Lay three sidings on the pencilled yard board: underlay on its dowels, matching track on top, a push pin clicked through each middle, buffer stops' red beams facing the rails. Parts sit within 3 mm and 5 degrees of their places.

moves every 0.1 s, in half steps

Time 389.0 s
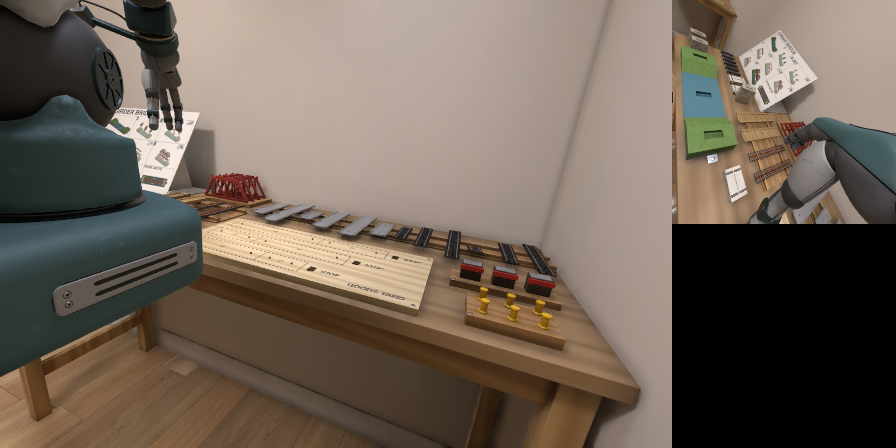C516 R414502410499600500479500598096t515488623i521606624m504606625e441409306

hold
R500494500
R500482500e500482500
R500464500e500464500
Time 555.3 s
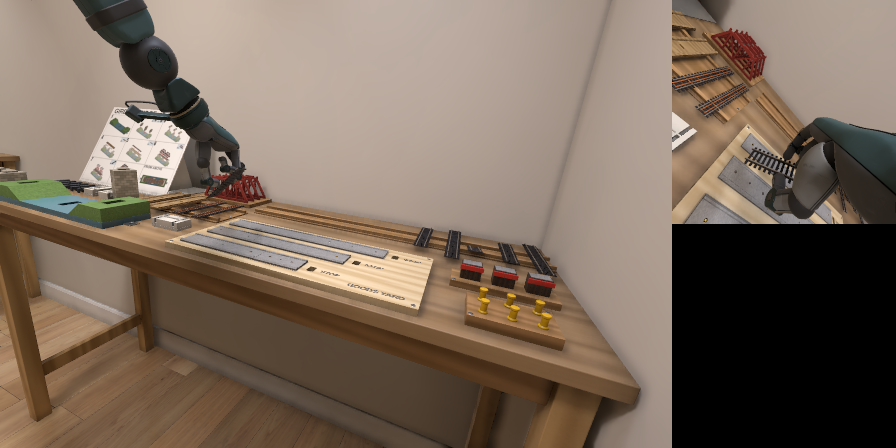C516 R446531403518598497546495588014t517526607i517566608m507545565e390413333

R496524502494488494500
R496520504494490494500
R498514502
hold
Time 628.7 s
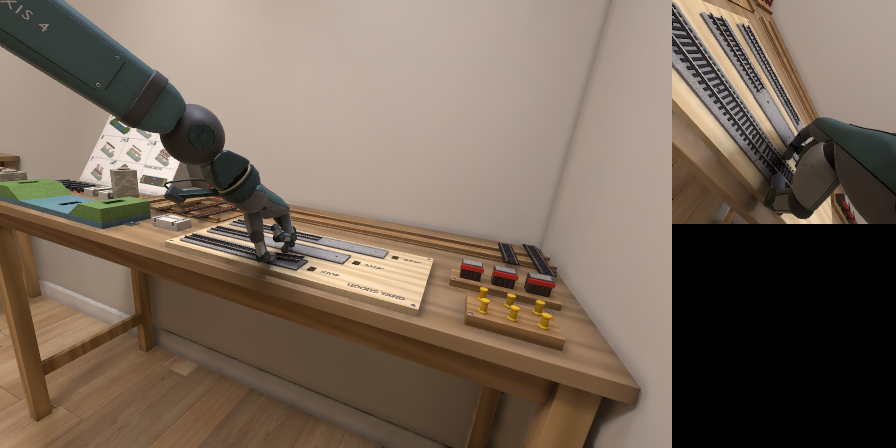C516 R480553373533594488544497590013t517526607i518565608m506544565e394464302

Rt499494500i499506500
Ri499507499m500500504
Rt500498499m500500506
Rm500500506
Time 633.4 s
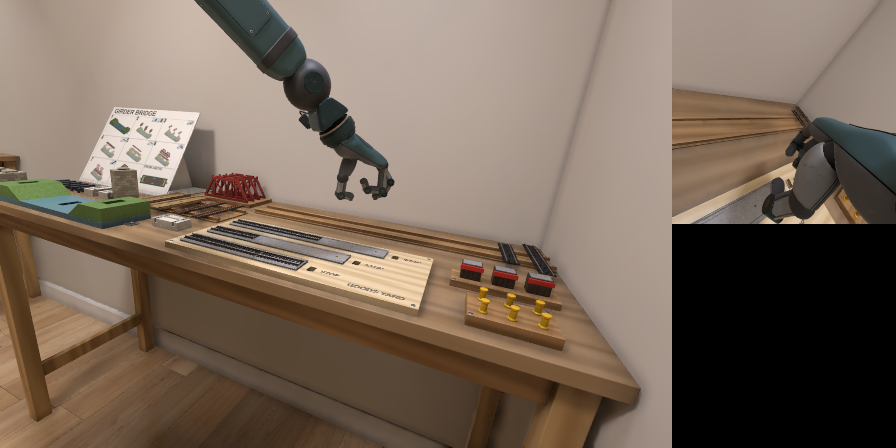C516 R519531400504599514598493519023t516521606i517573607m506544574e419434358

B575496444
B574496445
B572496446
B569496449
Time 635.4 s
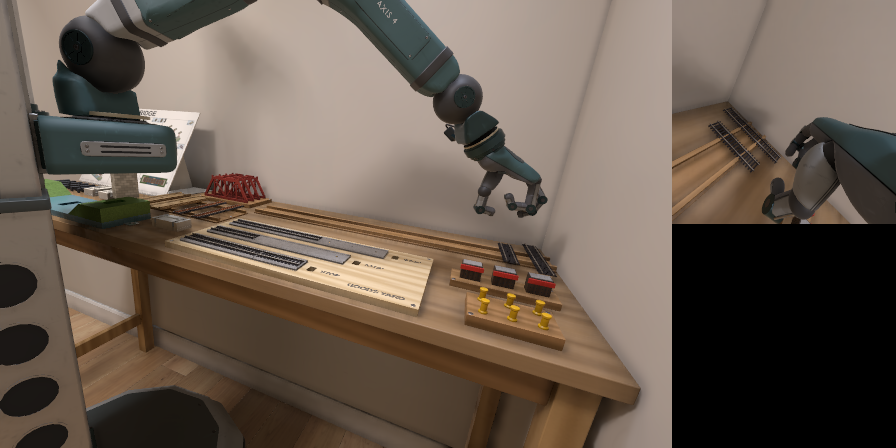C516 R581531389509599511597493478023t516521606i517573607m506544574e473434390

hold
hold
hold
R514510509506506500500 B500500500
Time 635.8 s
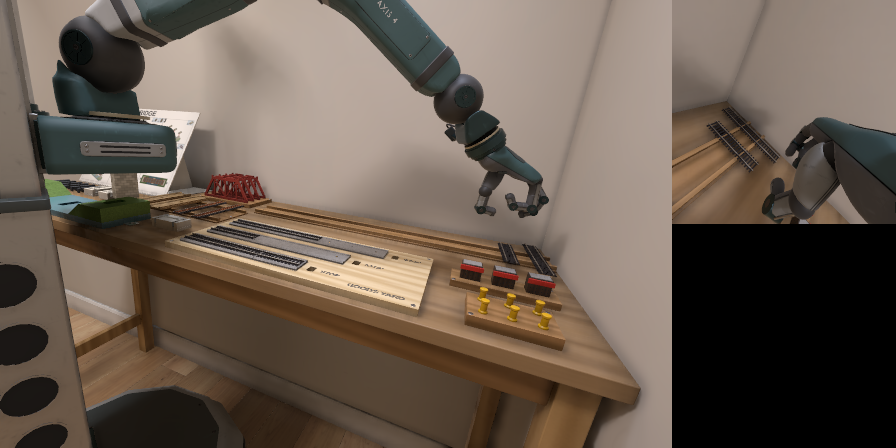C516 R581531388509599511597493478023t516521606i517573607m506544574e473434390

R529518520513512500500
R538526527516514501500
R538524527515514501500
R538524525515514499500
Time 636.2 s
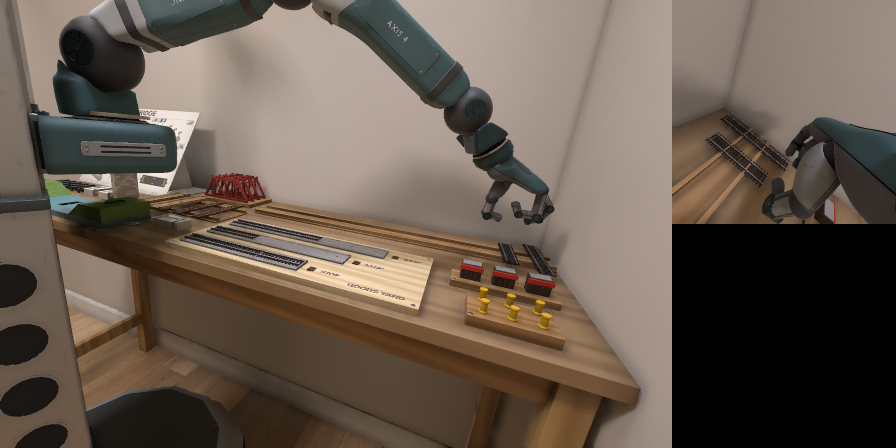C516 R588535393510597520595496469023t516521606i517573607m506544574e478443391

R536524524515514499500
R532522525515514501500
R525516521511510499500
R513508511506506500500
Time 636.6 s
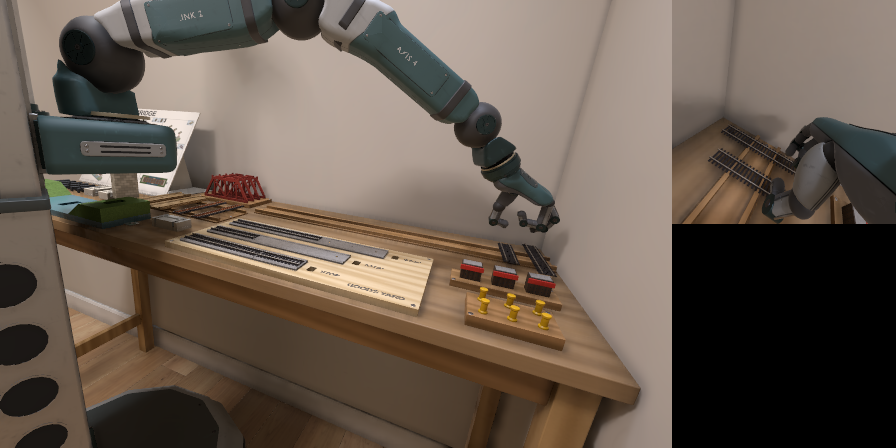C516 R595540398512595528592500460023t516521606i517573607m506544574e481452393

hold
hold
hold
hold
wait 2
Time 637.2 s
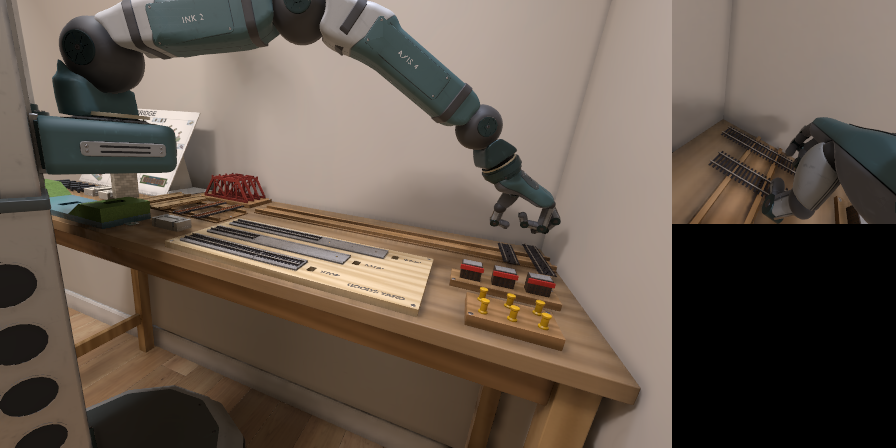C516 R596540399513595529591500459023t516521606i517573607m506544574e482453393

R505518516501500498500
R508536532503498499500
R512548542503498499500
R510546539503498499500
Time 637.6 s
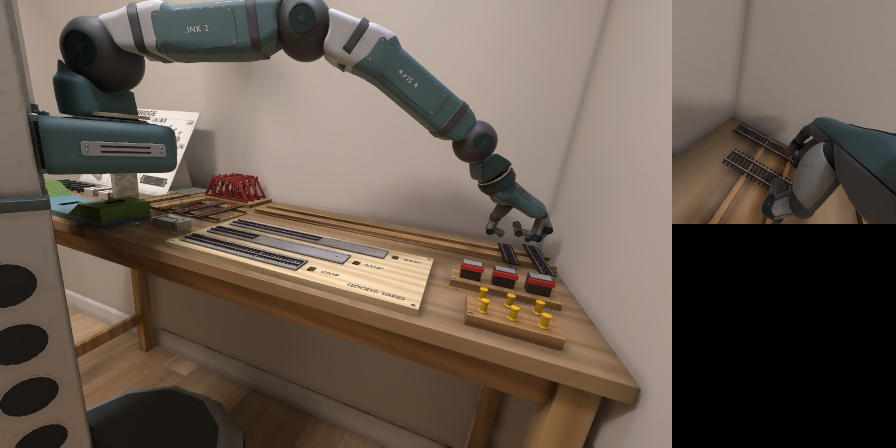C516 R597547405513594531592501461023t516521606i517573607m506544574e483459395

R507542530
R503536516503500499500
R500526506
R501518503
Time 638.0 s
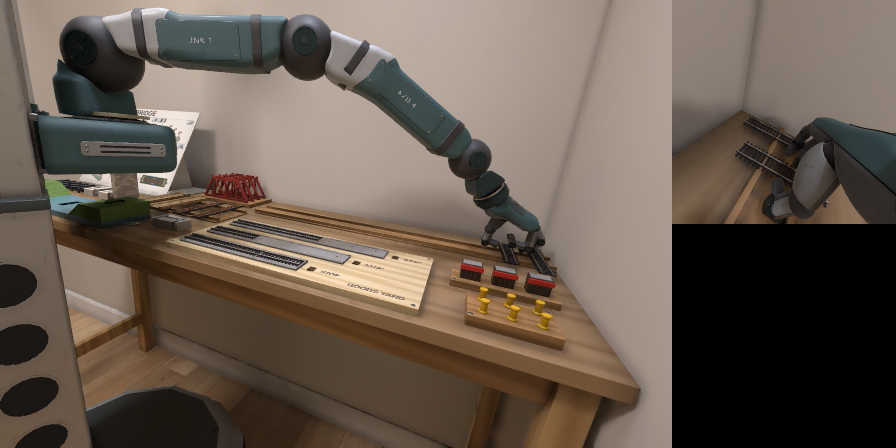C516 R598554408513594532592500461023t516521606i517573607m506544574e484466397

R500512500
R500508500
R500504500
hold
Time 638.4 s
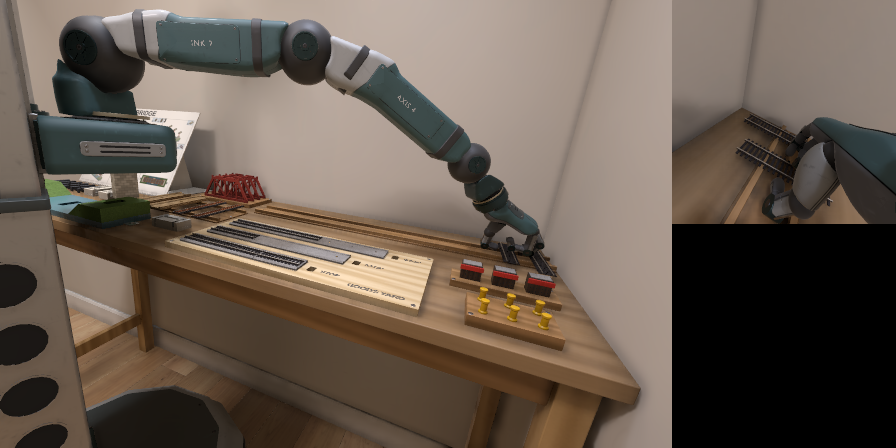C516 R598555408513594532592500461023t516521606i517573607m506544574e484468397

hold
Rt501505500i501495500
hold
hold
Ri500495500
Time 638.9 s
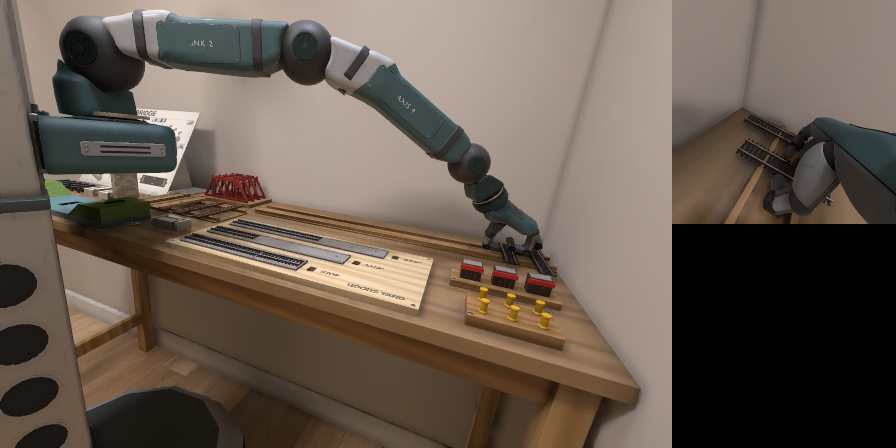C516 R598555408513594532592500461016t517525606i517568607m506544574e484468397

Rt500501500i500495500
Rt500502500
Rt500499500i500499500
Rt500501499i500498499m500500499
Rt500502499m500500497
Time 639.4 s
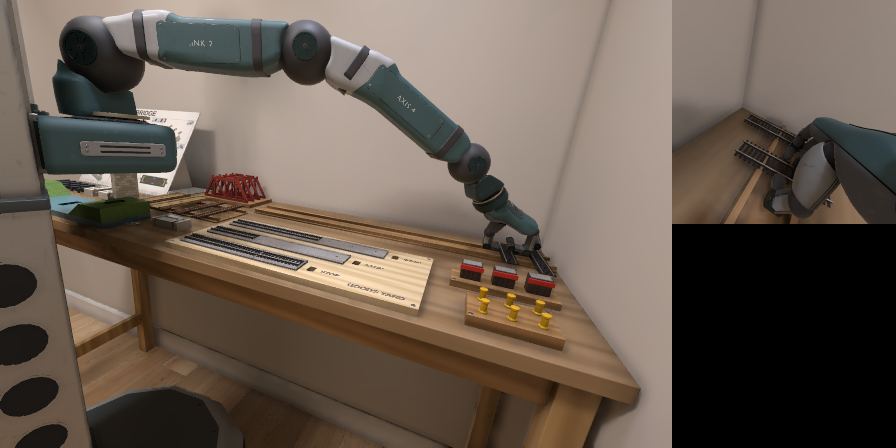C516 R598555408513594532592500461014t517525606i517565608m506544574e484468397

Rt500504499i500496499
Ri501496499m500500497
Rm500500497
Rm500500497
R500498500m500500497
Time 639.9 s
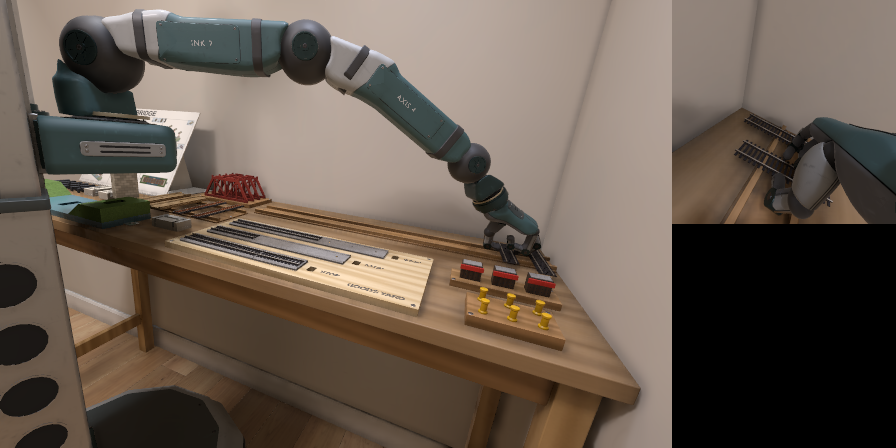C516 R598555408513594532592500461013t517526607i518566608m506544569e484468397

R500488500
R499472497m500500497
R497452491496498499500
R495440477494496500500
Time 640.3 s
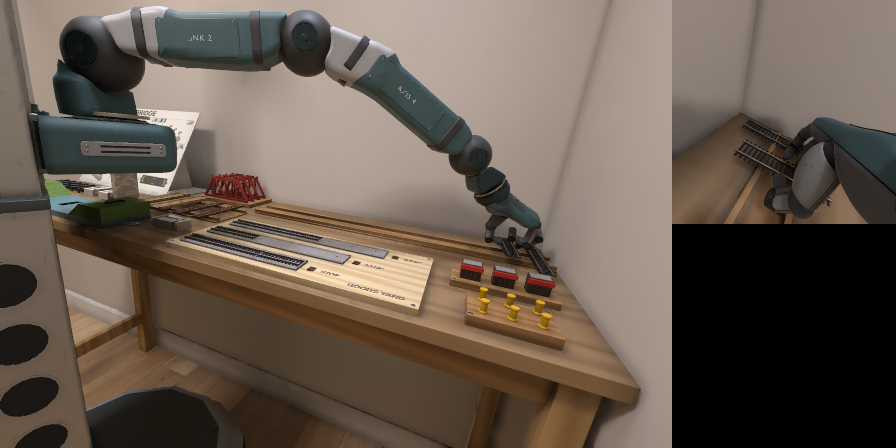C516 R598550407514594531592500461013t517526607i518566608m506544566e484463397

R490444453485492499500
R485456430479486500500
R479466415475484498500
R476472412475484500500
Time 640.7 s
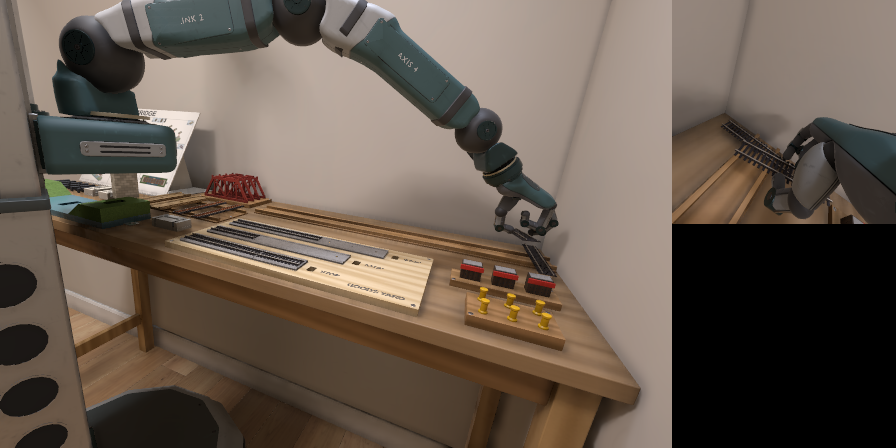C516 R595541394512597520595494469013t517526607i518566608m506544565e481452392

R473474414475484500500
R471474413474484502500
R468474412472482501500
R465474413472482501500
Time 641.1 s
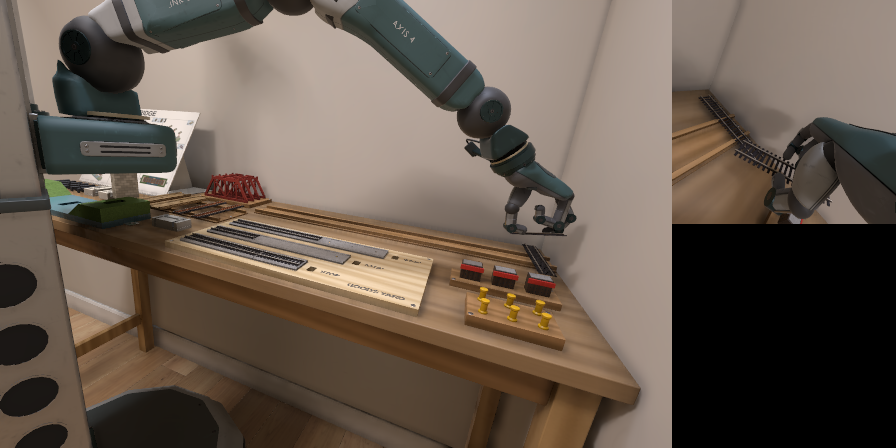C516 R589535376510599503598490483013t517526607i518566608m506544565e478444385

R465476415473484504500
R462476416473484504500
R460474417473482504500
R457474419473482506500
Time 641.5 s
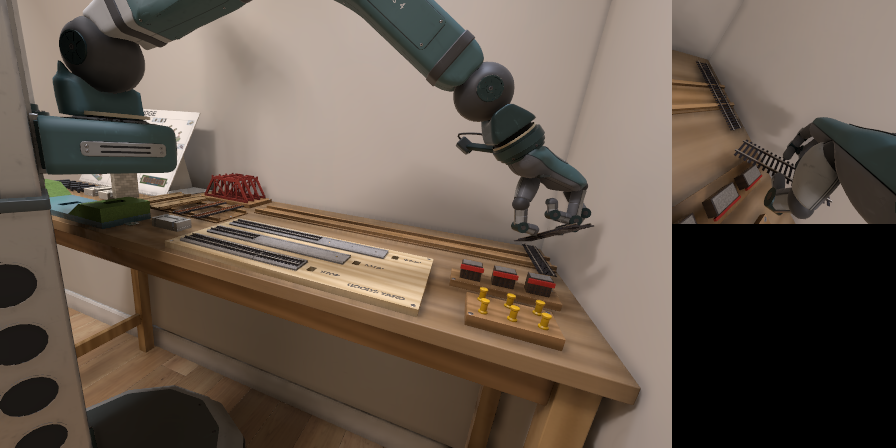C516 R581530358509598485599490497013t517526607i518566608m506544565e473436379

R455474418473482506500
R454476422473484506500
R456478433477486505500
R464484448482488505500
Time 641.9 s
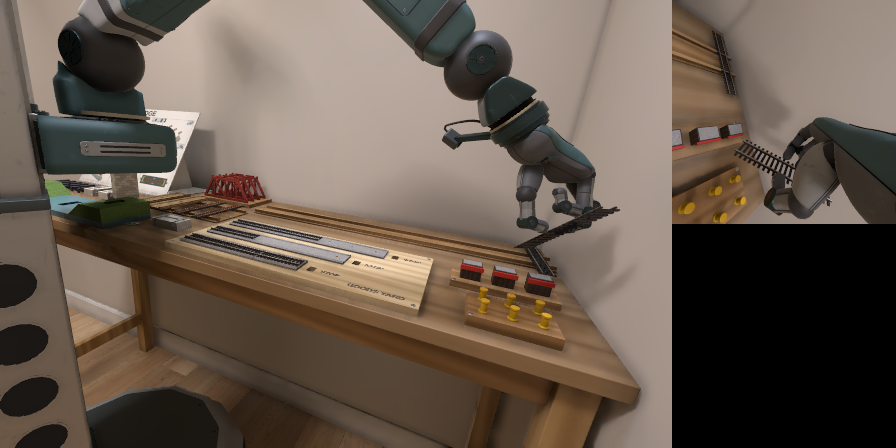C516 R572525342508594468599494510013t517526607i518566608m506544565e468429374

R480490470489494503500
R492496487
R499500496499500502500
hold
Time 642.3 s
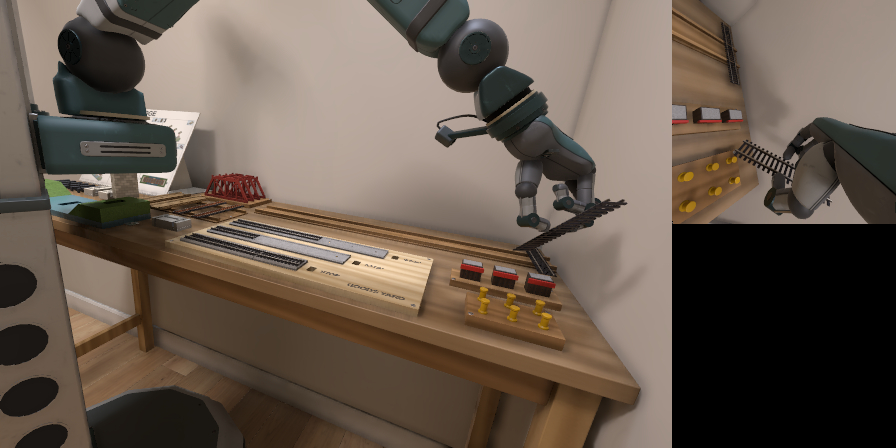C516 R569524338508593464599496513013t517526607i518566608m506544565e466428373

R500500500
hold
B497500504
B491500512
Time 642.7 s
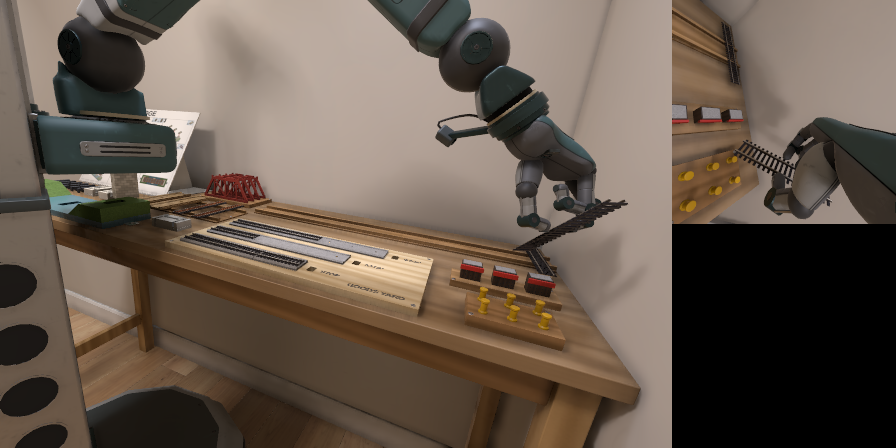C516 R569524339508593464599497513013t517526607i518566608m506544565e466428373

B483500521
R498498499 B475499530
B469499538
R499500502 B463499545
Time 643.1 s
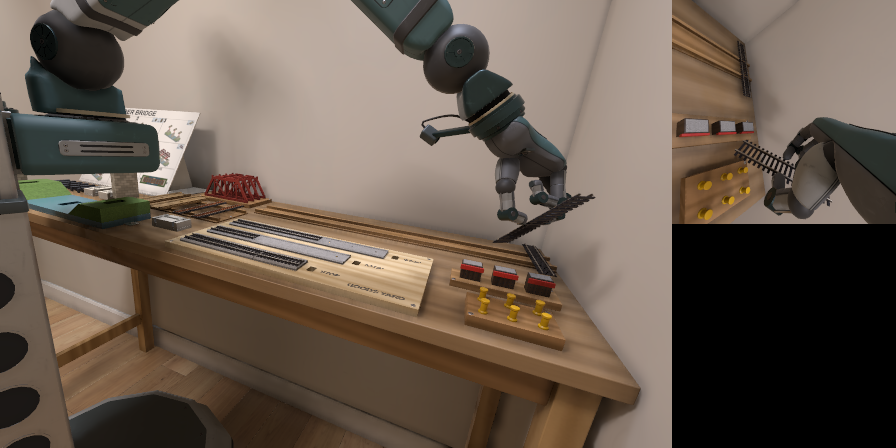C516 R566524348511593465598497522013t517526607i518566608m506544565e460428373

R499500502 B457498551
B451498560
B446497566
R500498500 B442496571
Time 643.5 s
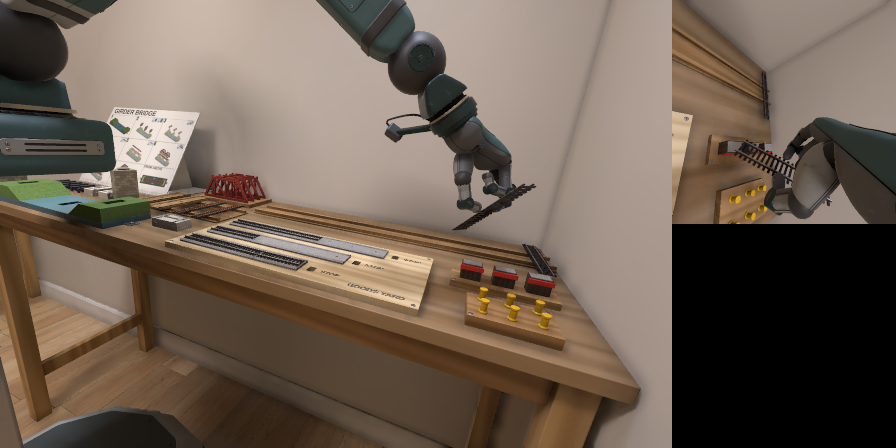C516 R557524363517593467593497537013t517526607i518566608m506544565e448428370

R501500503 B438496577
B436495579
B433495583
B431494586
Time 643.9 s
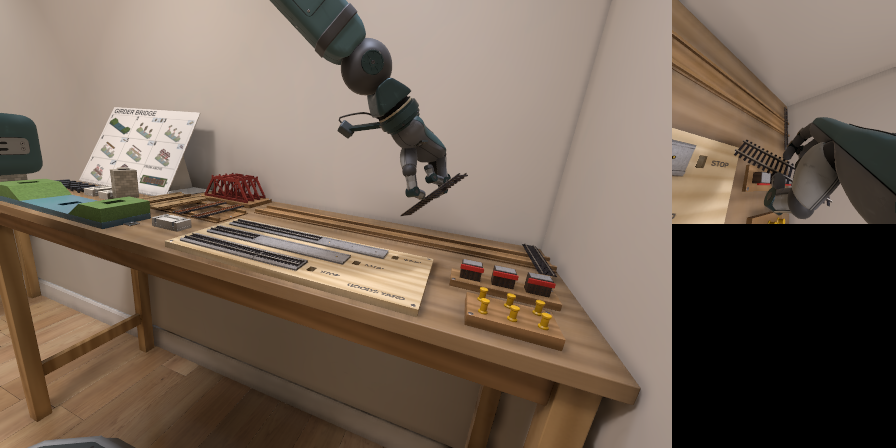C516 R540524382524593472582497558013t517526607i518566608m506544565e433428364

B430494585
B430494586
R501500502500500500500 B431494584
B433494583
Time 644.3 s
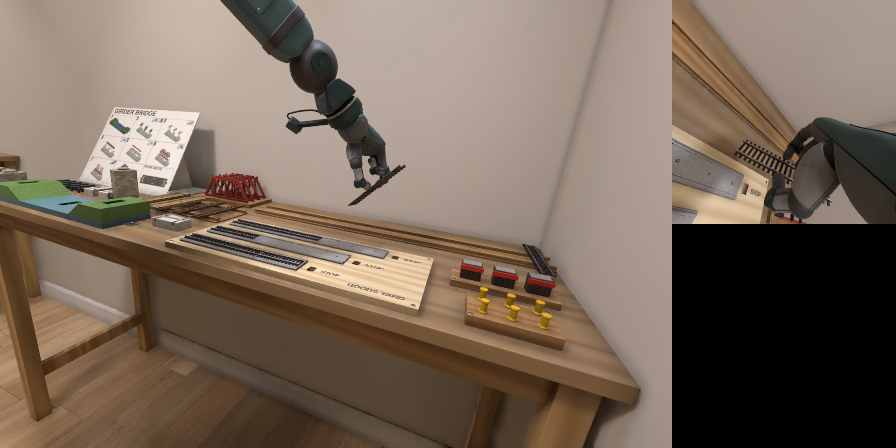C516 R517524397530593479565497576013t517526607i518566608m506544565e418428353

B435495579
B437495575
B440495572
B445496568
